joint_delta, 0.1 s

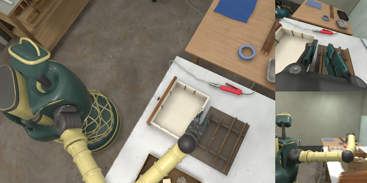R joints 127 76 67 100 114 49 -18, 804 -455 992, 65 47 -59, 60 -80 2, 32. Torso joints 399. Base. Camera 509 -656 2260, 1 35 -94, 95 -30 -11

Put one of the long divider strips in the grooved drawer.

R470486509415580521385500 B500500500
